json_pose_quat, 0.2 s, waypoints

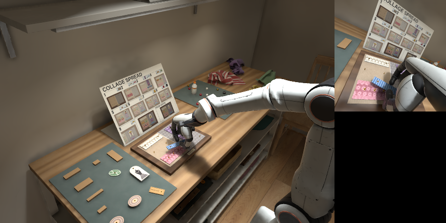R 587 -95 59, 2 7 -100, 93 -36 -1, 6, tips 25 47 155, 26 84 157, 9 64 89, -15 60 80, -31 59 72. Base. Camera 76 600 790, 54 -64 -54, -75 -66 3
{"arm": {"position": [0.587, -0.095, 0.059], "rotation": [0.026, -0.823, -0.567, -0.027], "gripper": 0.006, "thumb": [0.025, 0.047, 0.155], "index": [0.026, 0.084, 0.157], "middle": [0.009, 0.064, 0.089], "ring": [-0.015, 0.060, 0.080], "little": [-0.031, 0.059, 0.072]}, "base": [0.000, 0.000, 0.000]}

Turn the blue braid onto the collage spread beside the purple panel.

{"arm": {"position": [0.581, -0.141, 0.058], "rotation": [0.028, -0.775, -0.631, -0.025], "gripper": 0.000, "thumb": [0.026, 0.054, 0.152], "index": [0.027, 0.079, 0.154], "ring": [-0.015, 0.061, 0.080], "little": [-0.030, 0.059, 0.072]}, "base": [0.000, 0.001, 0.000]}
